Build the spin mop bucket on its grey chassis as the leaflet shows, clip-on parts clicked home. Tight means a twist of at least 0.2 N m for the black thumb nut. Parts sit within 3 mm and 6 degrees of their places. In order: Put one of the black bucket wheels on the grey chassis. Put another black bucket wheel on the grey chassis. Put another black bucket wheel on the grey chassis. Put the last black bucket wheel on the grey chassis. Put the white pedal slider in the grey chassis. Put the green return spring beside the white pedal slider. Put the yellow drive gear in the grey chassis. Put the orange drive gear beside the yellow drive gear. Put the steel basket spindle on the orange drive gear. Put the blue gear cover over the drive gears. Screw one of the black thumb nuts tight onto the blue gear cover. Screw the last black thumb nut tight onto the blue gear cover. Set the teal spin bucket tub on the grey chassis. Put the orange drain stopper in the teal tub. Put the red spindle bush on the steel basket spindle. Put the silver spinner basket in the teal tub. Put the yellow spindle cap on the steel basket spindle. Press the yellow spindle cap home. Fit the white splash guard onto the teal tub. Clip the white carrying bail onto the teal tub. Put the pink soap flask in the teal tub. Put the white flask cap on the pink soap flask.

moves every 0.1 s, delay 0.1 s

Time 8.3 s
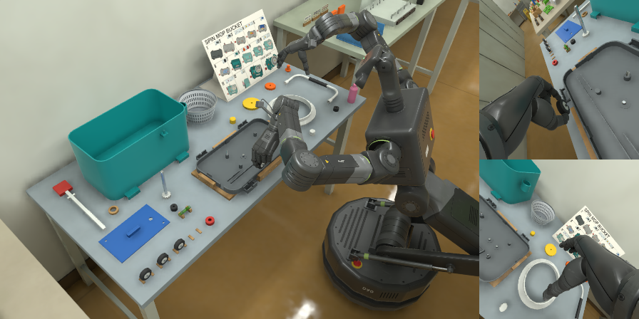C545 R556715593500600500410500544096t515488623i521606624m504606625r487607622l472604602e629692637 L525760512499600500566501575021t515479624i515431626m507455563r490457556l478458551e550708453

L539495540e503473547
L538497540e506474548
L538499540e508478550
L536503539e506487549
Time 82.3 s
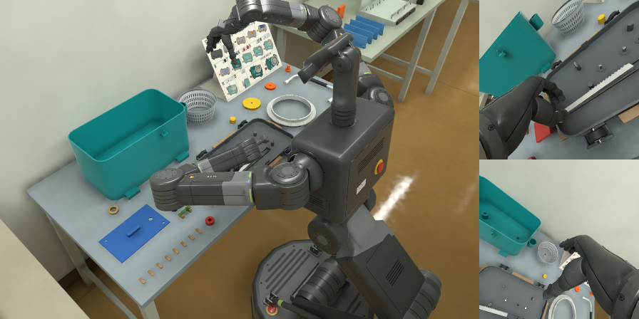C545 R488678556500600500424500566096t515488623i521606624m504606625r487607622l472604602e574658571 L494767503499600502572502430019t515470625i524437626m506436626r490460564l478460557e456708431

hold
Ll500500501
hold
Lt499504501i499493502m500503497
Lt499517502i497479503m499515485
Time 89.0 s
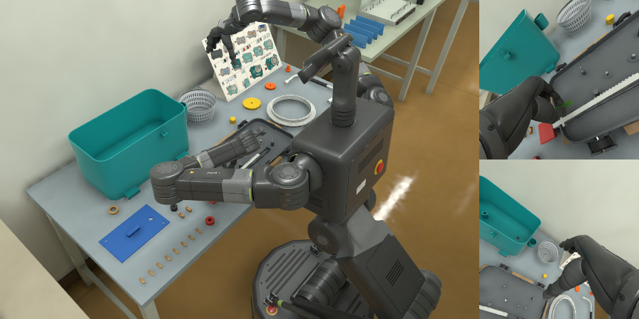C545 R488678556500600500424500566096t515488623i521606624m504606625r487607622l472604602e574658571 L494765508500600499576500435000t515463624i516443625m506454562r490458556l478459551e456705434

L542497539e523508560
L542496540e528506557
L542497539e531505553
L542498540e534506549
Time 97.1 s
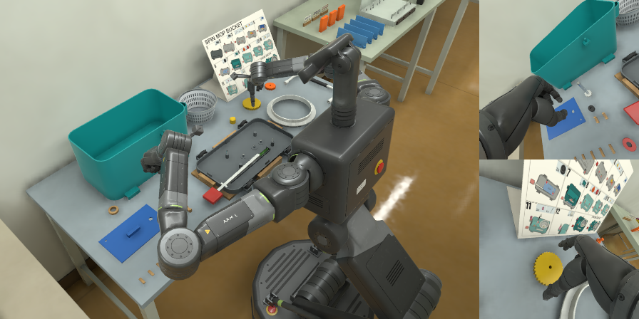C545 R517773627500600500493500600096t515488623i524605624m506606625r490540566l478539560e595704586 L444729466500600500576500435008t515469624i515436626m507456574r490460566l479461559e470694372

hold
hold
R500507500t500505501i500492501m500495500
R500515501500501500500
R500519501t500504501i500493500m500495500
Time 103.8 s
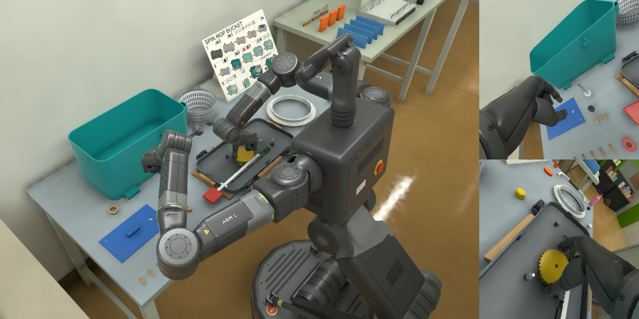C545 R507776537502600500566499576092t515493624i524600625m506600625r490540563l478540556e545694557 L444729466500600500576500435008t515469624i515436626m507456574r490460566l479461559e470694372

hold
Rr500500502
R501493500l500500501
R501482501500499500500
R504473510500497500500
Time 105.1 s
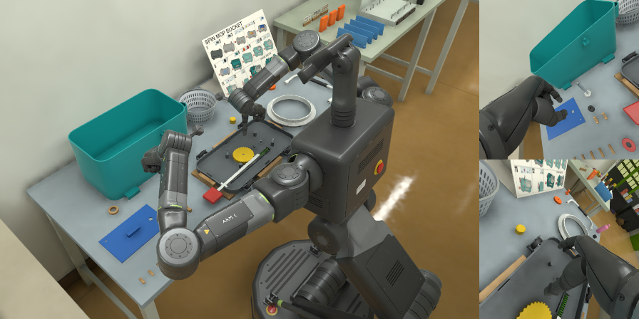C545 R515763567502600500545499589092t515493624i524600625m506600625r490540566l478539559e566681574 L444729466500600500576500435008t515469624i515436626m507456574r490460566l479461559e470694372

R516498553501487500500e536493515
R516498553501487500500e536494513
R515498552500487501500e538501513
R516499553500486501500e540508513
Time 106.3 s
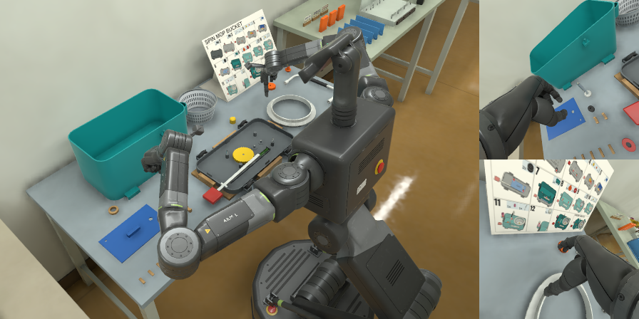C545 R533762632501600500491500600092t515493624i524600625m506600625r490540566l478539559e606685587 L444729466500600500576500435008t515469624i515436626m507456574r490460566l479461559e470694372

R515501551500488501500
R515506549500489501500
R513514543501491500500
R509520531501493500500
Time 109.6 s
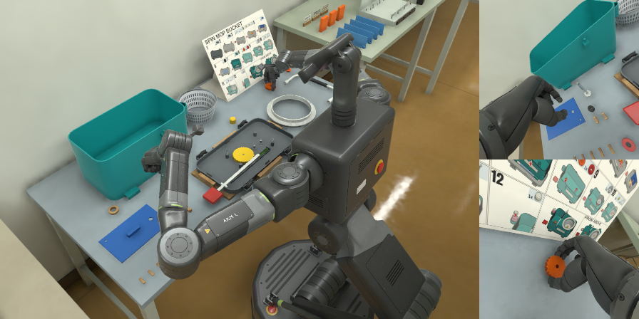C545 R540781662500600500468500595045t515514624i523574625m506574625r490540565l479539558e599703587 L444729466500600500576500435008t515469624i515436626m507456574r490460566l479461559e470694372

Rt501518497i499489498m500490497r500500497
Rr500500497l500500498
Rr500500497l500500498
R500498499
Rm500491498r500501497l500501498
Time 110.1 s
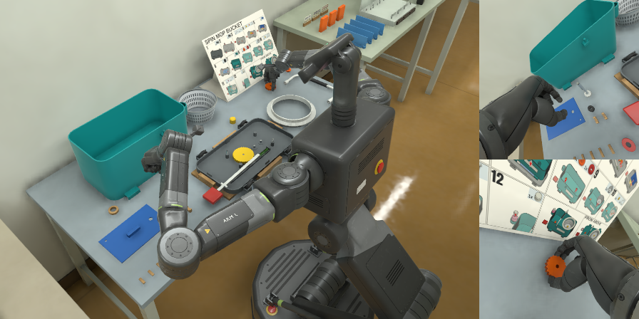C545 R540781662500600500468500595044t515514624i524573625m506574625r490540561l479539554e599703587 L444729466500600500576500435008t515469624i515436626m507456574r490460566l479461559e470694372

hold
hold
R500486497i499490498r500501498l500501499
R499474493
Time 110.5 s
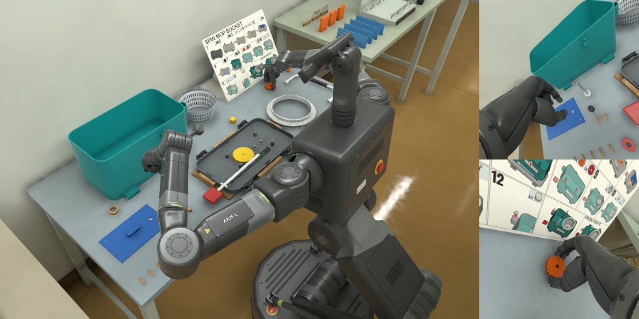C545 R540781662500600500468500595044t515514624i524573625m506574625r490541558l479540552e599702587 L444729466500600500576500435008t515469624i515436626m507456574r490460566l479461559e470694372

R496467479
R493471463r500501499l500501499
R490478450
R490486445e516481500
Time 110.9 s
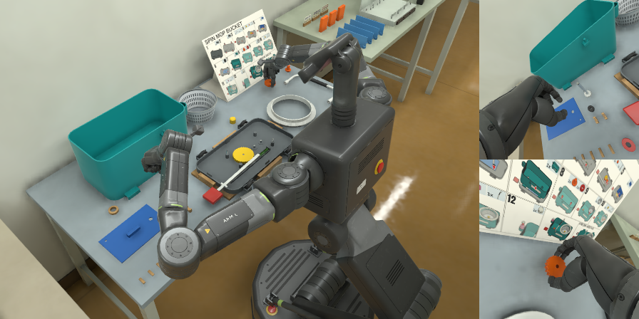C545 R538771654500600500467500595044t515514624i524573625m506574625r490542556l478541551e607694588 L444729466500600500576500435008t515469624i515436626m507456574r490460566l479461559e470694372

R489493444
R488495443
R488496443
R488495442
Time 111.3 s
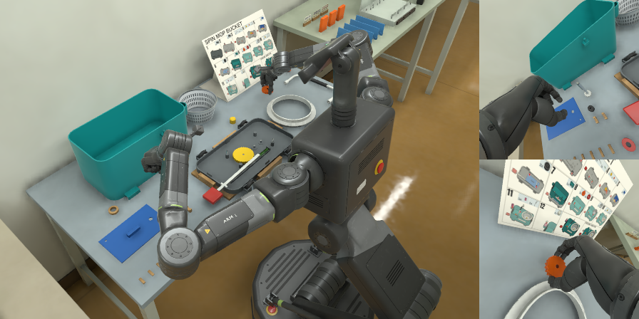C545 R534767632500600501468499595044t515514624i524573625m506574625r490542556l478542551e612688587 L444729466500600500576500435008t515469624i515436626m507456574r490460566l479461559e470694372

R489495443
R489495443
R488496443e484494500
R488496443
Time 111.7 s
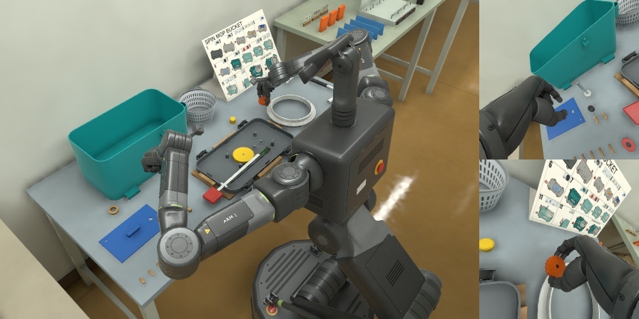C545 R529765609500600501468499595044t515514624i524573625m506574625r490542556l478542551e611686587 L444729466500600500576500435008t515469624i515436626m507456574r490460566l479461559e470694372

R488495443
R488495443
R489496444
R489496444
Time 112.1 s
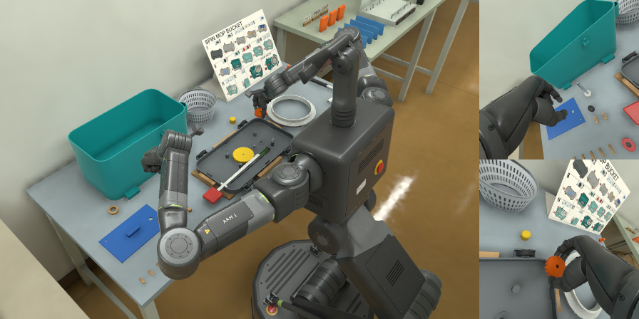C545 R524764586500600501468499595044t515514624i524573625m506574625r490542556l478542551e602685587 L444729466500600500576500435008t515469624i515436626m507456574r490460566l479461559e470695372

R489497443
R489499445e456500489
R490506449500500500500
R491513456
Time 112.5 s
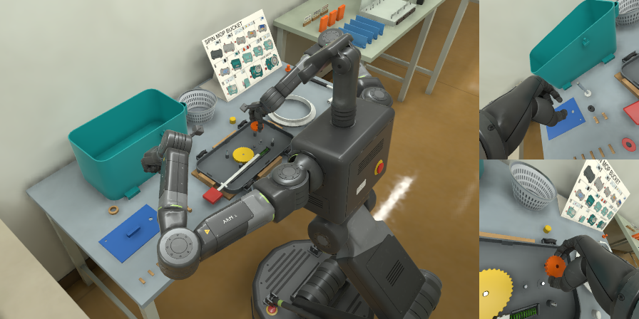C545 R520763563500600500468500595044t515514624i524573625m506574625r490542556l478542551e586685584 L444729466500600500576500435008t515469624i515436626m507456574r490460566l479461559e470694372

R495521471
R498521486
R501514496
hold
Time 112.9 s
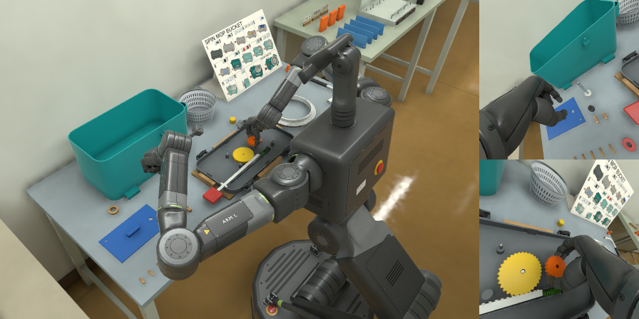C545 R517770550500600501468499595044t515514624i524573625m506574625r490542556l478542551e573691580 L444729466500600500576500435008t515469624i515436626m507456574r490460566l479461559e470694372

hold
R501499500
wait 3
R501499501
hold
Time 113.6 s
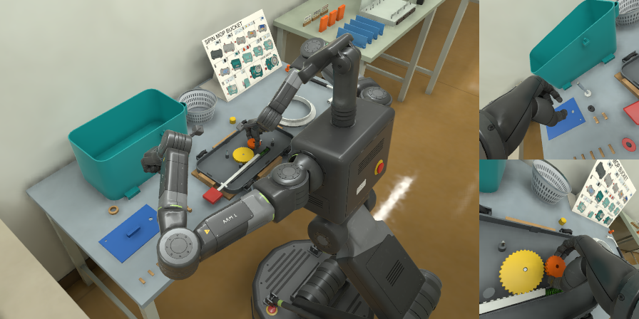C545 R517772549500600500468500595044t515514624i524573625m506574625r490542556l478542551e573692579 L444729466500600500576500435008t515469624i515436626m507456574r490460566l479461559e470694372

R501499501
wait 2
R502500501
R503501501501500500500
R503504501
R502506500
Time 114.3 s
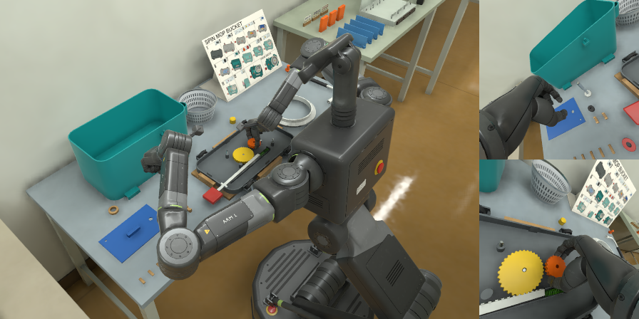C545 R518772550500600501468499595044t515514624i524573625m506574625r490542556l478542551e573692580 L444729466500600500576500435008t515469624i515436626m507456574r490460566l479461559e470694372

R501507500
R501506500
R501503500
hold
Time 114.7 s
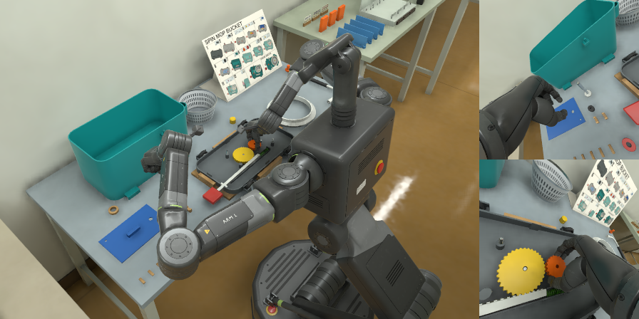C545 R518775550500600501468499595044t515514624i524573625m506574625r490542556l478542551e573693579 L444729466500600500576500435008t515469624i515436626m507456574r490460566l479461559e470694372

R501499500
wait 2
R501501500t501509499i499495499m500495499
R501502500t500501500i500499500m500499500
R501502500t500499500i500501500m500501500
Rt500499500i500502500m500502500
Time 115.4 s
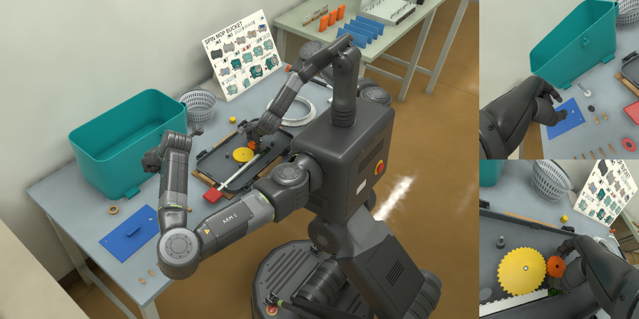C545 R518776550500600501468499595045t515513624i524573625m506574626r490542556l478542551e572694579 L444729466500600500576500435008t515469624i515436626m507456574r490460566l479461559e470694372

Rt500499500i500502500m500502500
Rt500498500i500503500m500503500
Rt500495500i500508500m500507500r500500503l500499503
Rt500497500r500499504
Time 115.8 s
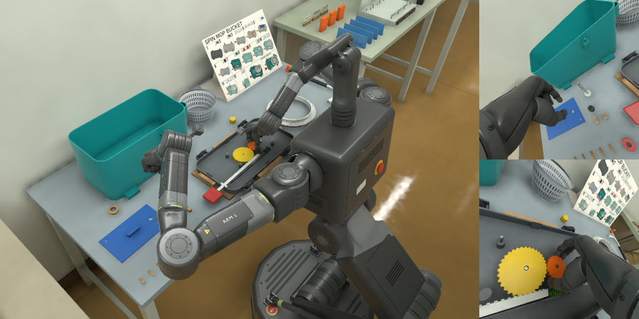C545 R518776550500600501468499595050t515512624i524576625m506577626r490542556l478542551e572694579 L444729466500600500576500435008t515469624i515436626m507456574r490460566l479461559e470694372

Rt500499500r500498507l501498506
Rt500501500l500499503
Rr500499504l500500503 Lt500502500i500498500m500500501
Rt500501500l500500502 Lt500510502i500488502m499500512
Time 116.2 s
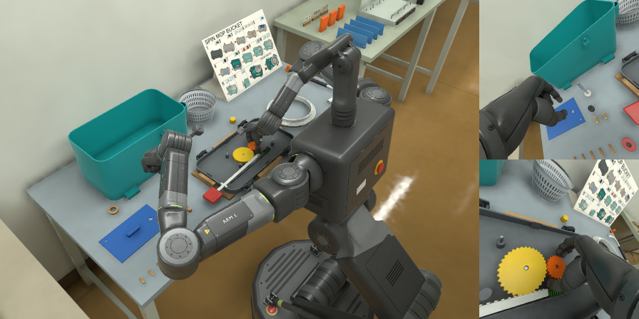C545 R518776550500600501468499595059t515509624i524583625m506583626r490540563l478540556e572694579 L444729466500600500576500435008t515469624i515436626m507456574r490460566l479461559e470694372

Rr500500502 Lt500525502i502474502m498489532
Rl501499502 Lt500535499i505466499m497458546
Lt500532497i508474498m498443537
Rr500500501 Li507483497m502456518
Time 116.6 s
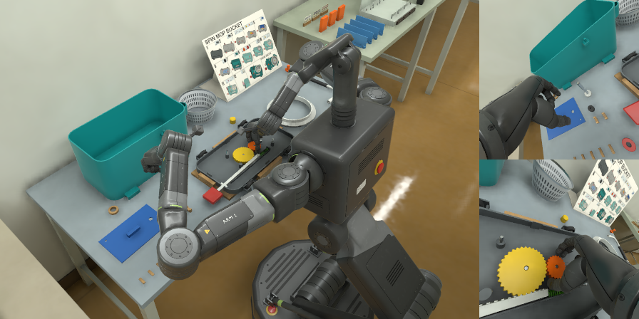C545 R518776550500600501468499595058t515510624i524583625m506583626r490540565l478540558e572694579 L444729466500600500576500435050t515492627i517411628m504444609r490460566l479461559e470694372

Lm503474502
Li501497499
hold
hold
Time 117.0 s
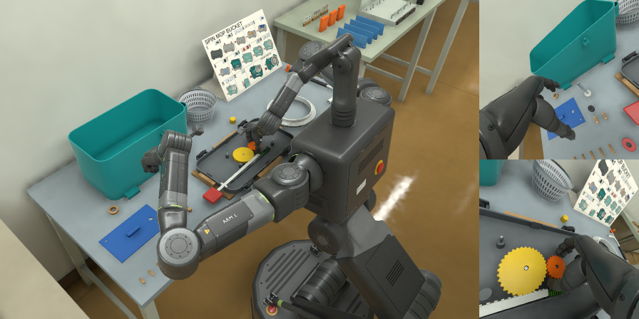C545 R518776550500600501468499595058t515510624i524583625m506583626r490540566l479539559e572694579 L444729466500600500576500435096t515512623i524395625m506396626r490460566l479461559e470694372

R502488501 L497503512t500494501i500502501m500502500
R503476502500499500500 L493509525t500488501i500508501m500508500
R507464510500496500500 L489515537t500485501i500512500m500512500
R514460517500493500500 L487518542t500487500i500511500m500512500e479507539
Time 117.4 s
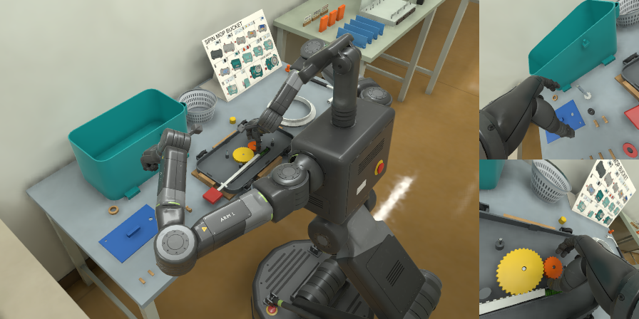C545 R518772550500600502467499594058t515510624i524583625m506583626r490540566l479539559e574692580 L442731471501600500576500435092t515506624i524399626m506397625r490460566l479461559e467695377

R522459525500491500500 L489521541500501501500t500488500i500510499m500512500
R527464529499491500500 L491524534t500487500i500512500m500512500
R528467532499490500500 L495525521t500492500i500512500m500512500
R529469533500490500500 L498522509t500495500i500512500m500512500
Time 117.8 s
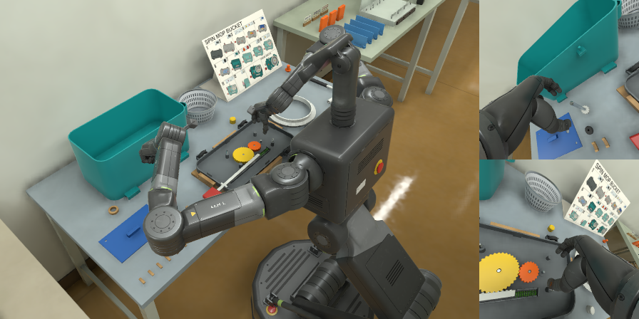C545 R525756560500600501457499590058t515510624i524583625m506583626r490540566l479539559e592681585 L437740487500600500576499435060t515489624i524414625m506413625r490460566l479461559e460699391

R529470533500490500500e569492499 L500512502t500497500i500505500m500505500
R530471533500490500500e570497493 Li500504500m500505500
R529471534500489500500e567504489 Lt500497500
R529472534500490500500e562510486 Lt500499500i500501500m500501500
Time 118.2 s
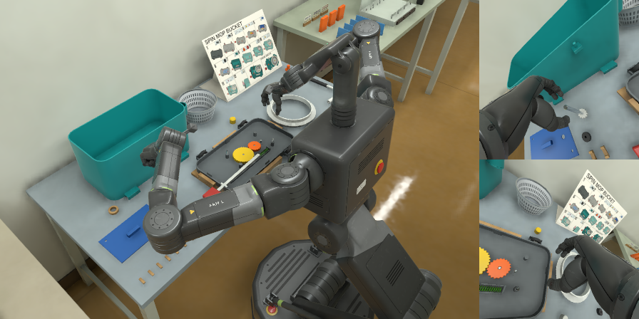C545 R536744573500600501444499583058t515510624i524583625m506583626r490540566l479539559e621677585 L436746489500600500576500435044t515483624i524425625m506424625r490460566l479461559e459702393

R527473532500491500500e550511484 Lt500495499i500503499m500503499r500500499l500500499
R525475530500492500500 Lt500499500i500501500m500501500r500501500l500501500
R521478524500494500500 Lt500496500i500502500m500503500r500500499
R516482518500496500500 Lt500500501i500499500m500499500r500500501l500500501
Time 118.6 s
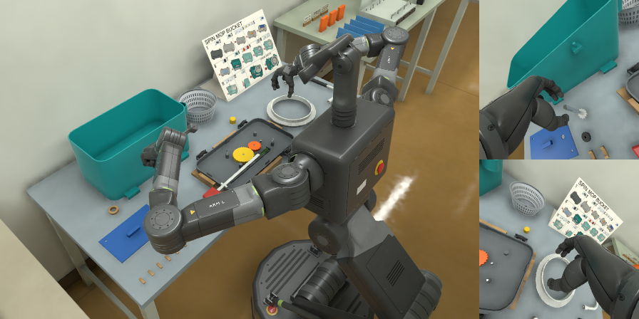C545 R547734587499600500434500575058t515510624i524583625m506583626r490540566l479539559e643682579 L436747489500600500576500435038t515480624i524427625m506427625r490460566l479461559e459702394

R510490510500497499500 Li500499500m500499500
Lt500501500
hold
hold
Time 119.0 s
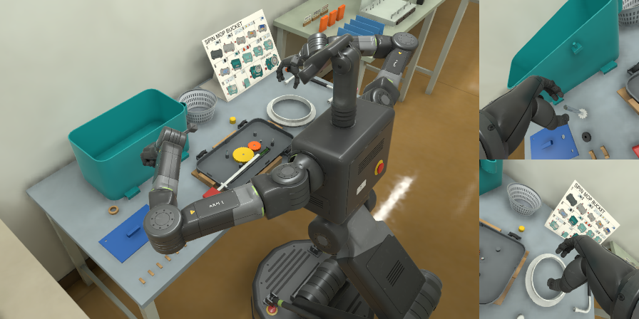C545 R552729592500600500431500572058t515510624i524583625m506583626r490540566l479539559e648685577 L436746489500600500576500435038t515480625i524427625m506426625r490460566l479461560e459702393

hold
hold
R500499498 L500499499
hold
hold
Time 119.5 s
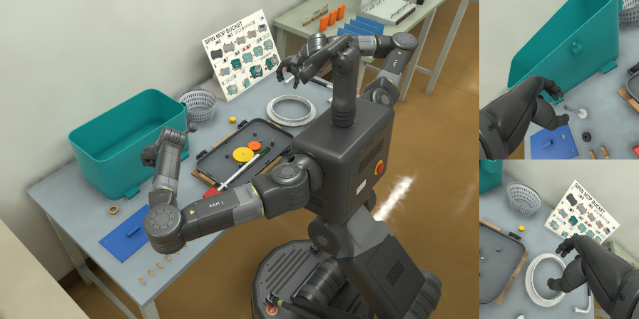C545 R552729592500600500431500572058t515510624i524583625m506583626r490540566l479539559e648685577 L436746489500600500576500435038t515480624i524427625m506426625r490460567l479461560e459702393

R501499499
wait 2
L501511499t500495500i500504500m500504500
L501523500e501504500
L501531499t500495500i500504500m500505500
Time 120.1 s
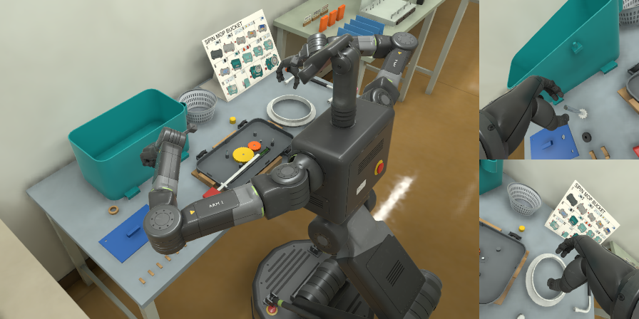C545 R552729591500600500431500572058t515510624i524583625m506583626r490540566l479539559e648685577 L436748489500600500576500435037t515479624i524427625m506427625r490460567l479461560e459702393

L500528499t500496500i500504500m500505500
L501523499t500496500i500504500
L501514500t500496500i500504500m500505500
L501507500t500496500i500504500m500505500
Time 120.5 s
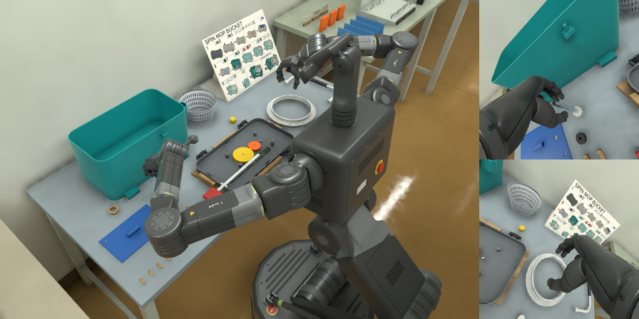C545 R552730591500600500431500572058t515510624i524583625m506583626r490540566l479539559e648684577 L436759489500600500576500435025t515473624i524433625m506433625r490460567l479461560e460705393

L500502500500501500500t500496500i500504500m500505500
Lt500496500i500504500m500505500
L501499499500500500500t500496500i500505500m500505500
Lt500495500i500505500m500505500
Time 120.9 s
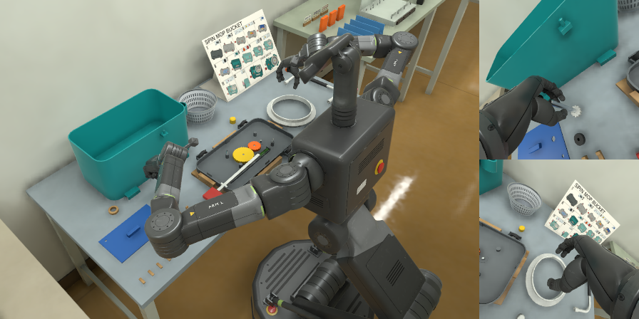C545 R552729591500600500431500572058t515510624i524583625m506583626r490540566l479539559e648684577 L436762489500600500575500434015t515468624i524438625m506439625r490460567l479461560e460706394

Lt500495500i500505500m500505500
Lt500495500i500505500m500505500
Lt499500500i500505500m500500499
Lt500497499i500501500m500502499
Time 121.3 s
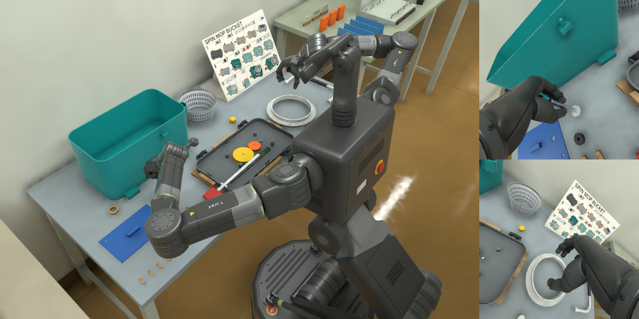C545 R552729591500600500431500572058t515510624i524583625m506583626r490540566l479539559e648684577 L436761489500600500575500434006t516465625i524443626m506444626r490460567l479461560e460706394

L500499499t500490497i499503499m500504498r500500498l500500499
Lt501485495i499504498m499507498r500500497l501500497
Li499505497m499507497
Li498506498r500500497l501499497
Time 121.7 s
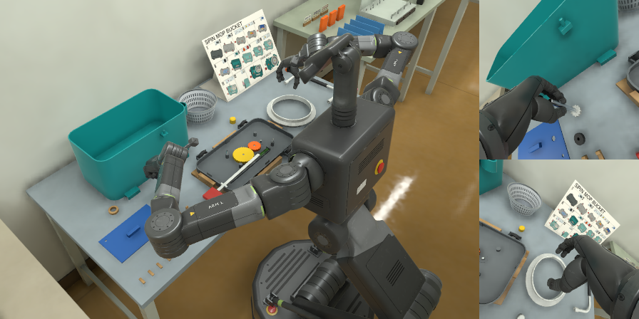C545 R552729591500600500431500572058t515510624i524583625m506583626r490540566l479539559e648684577 L436761489500600500575500434003t515463625i524444626m506445625r490460565l479461559e460706394

L501492500r500500497l501500497
L502481500r500500497l500500498
L510471507500501500500i499508497r500500497l500500498
L524468517500502500500
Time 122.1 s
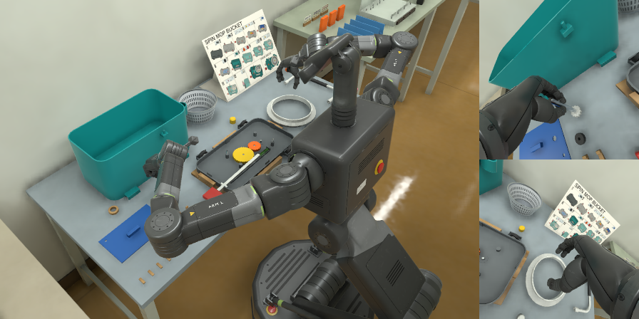C545 R551729591500600500431500572058t515510624i524583625m506583626r490540566l479539559e648684577 L436759489500600500575500434002t516462624i523444626m506445625r490460561l479461555e460705394

L536473526500503500500r500499497l500499498
L543482531500504500500t501486495i498508497m500507497l500499498e491497534
L545490533500504500500t501484494m500508496r500499498l500499498e492499540
L546494534500504500500t501483494i497509496r500499498e494501545
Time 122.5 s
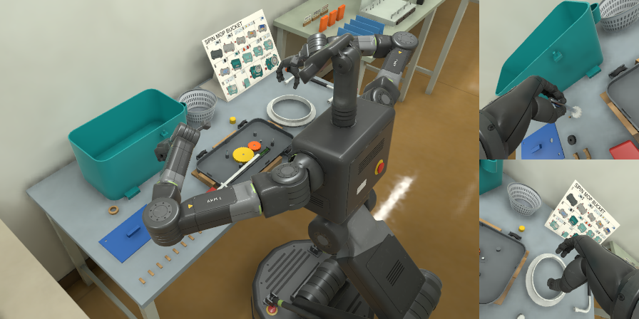C545 R552729591500600500431500572058t515510624i524583625m506583626r490540566l479539559e648684577 L448748498500600500573500432002t516462624i524445625m506446625r490459558l478460553e457704402

L545495533500503500500l500499499
L546495533500504500500t500489496i498507497m500506497r500499499l500499499
L546495533500504500500r500499499
L546495533500504500500r499498499e504500551
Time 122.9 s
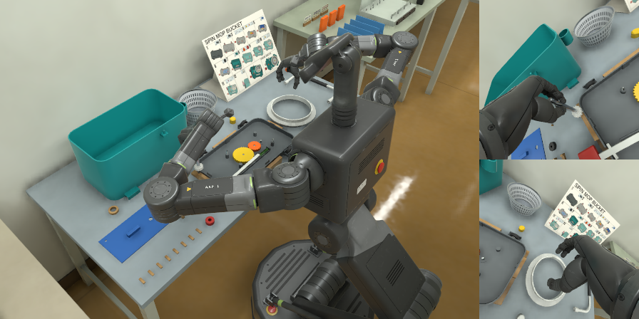C545 R552730591500600500431500572058t515510624i524583625m506583626r490540566l479539559e648684577 L467747513500600500569500428002t516462624i524444625m506446625r490458556l478458551e455705421

L545495533500504500500e507499551
L546495533500504500500e511499552
L545496532500504500500e515500551
L546495533501504500500e518499550
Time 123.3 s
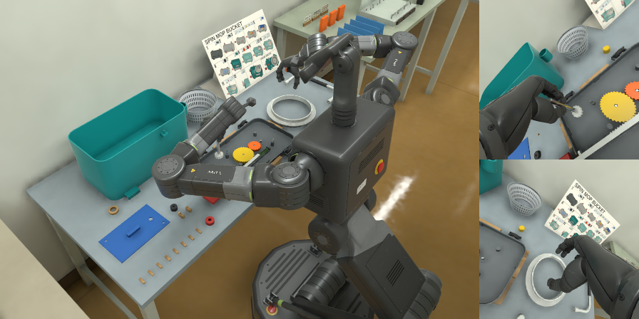C545 R552730592500600500431500572058t515510624i524583625m506583626r490540566l479539559e648684577 L485745527500600499565500424002t516462624i524444625m506446625r490457556l478458551e457705442

L545495533501504500500e521498548
L545494533501504499500
L544496532500504500500
L545497532500503500500
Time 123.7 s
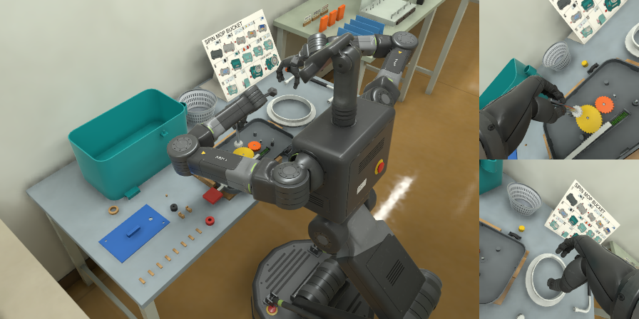C545 R552729592500600500431500572058t515510624i524583625m506583626r490540566l479539559e648684577 L504743541500600500561500421002t516462624i524444625m506446625r489457556l478458551e466704462

L543502531501503500500e532499540
L539509528501503500500e530500533
L529517520t501488496e523496523
L517521511501502500500t501486495i498508497m499507497e514497513
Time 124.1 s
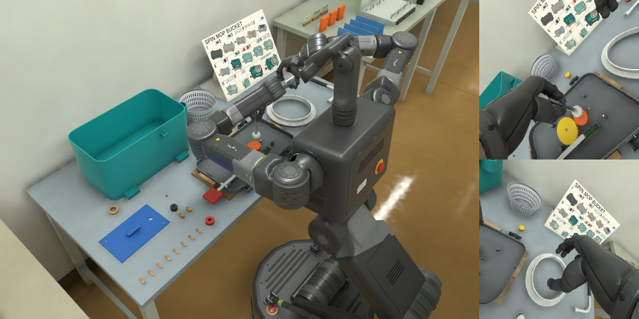C545 R552730592500600500431500572058t515510624i524583625m506583626r490540566l479539559e648684577 L521745554500600499557500418002t516462624i524444625m506446625r489457556l478458551e478704479

L506517504t501484495i498509497
L501509500t501483494i498510496m500508496
L500501499500500499500t500489496i498507497m500505497
hold
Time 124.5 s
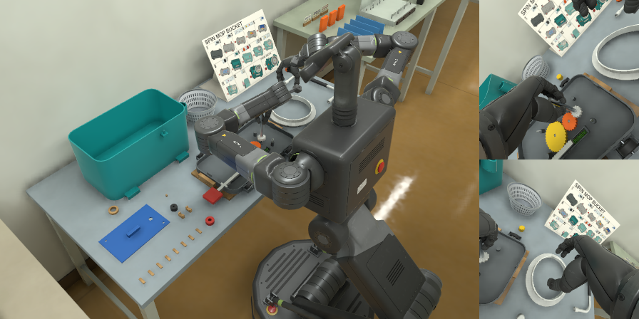C545 R552730591500600500431500572058t515510624i524583625m506583626r490540566l479539559e648684577 L525752558500600500556500417001t516462624i524444625m506446625r489457556l478458551e481704482

hold
hold
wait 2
L499498498
hold
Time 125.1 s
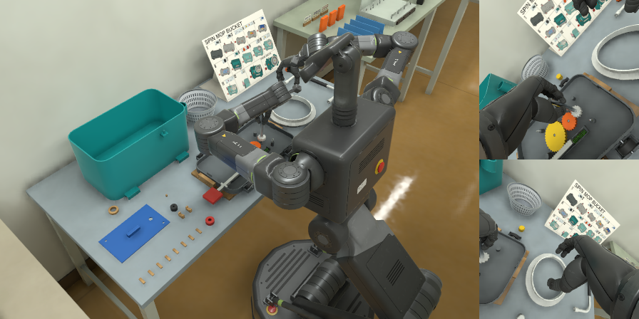C545 R552730592500600500431500572058t515510624i524583625m506583626r490540566l479539559e648684577 L525752558500600500556499417002t516462624i523444625m506446625r489457556l478458551e481704482

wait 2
L499499499
L499501499
L499504499
L499506499
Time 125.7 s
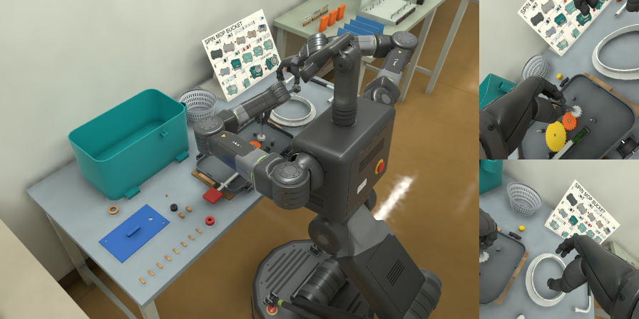C545 R552730592500600500431500572058t515510624i524583625m506583626r490540566l479539559e648684577 L525752558500600500556500417002t516462624i523444625m506446625r489457556l478458551e481704481

L500507499
L500506498
hold
hold
